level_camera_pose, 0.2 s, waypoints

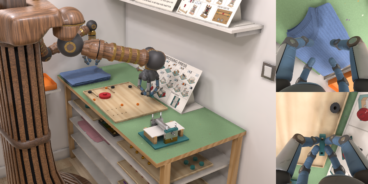R 81 969 2189, 0 100 0, 100 0 -6, 22, tips 0 -22 178, 21 3 177, 3 20 177, -20 -3 177. L -340 894 2620, 0 100 0, 63 0 -78, 70, tips 0 45 179, 45 0 179, 0 -45 179, -45 0 179. Base. Camera 1030, 0 40 92, 100 -1 0
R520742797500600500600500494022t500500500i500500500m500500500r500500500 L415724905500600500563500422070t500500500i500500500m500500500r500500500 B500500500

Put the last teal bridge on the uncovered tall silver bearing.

R521734790500600500600500504008t500506497i491493496m495492496r508505496
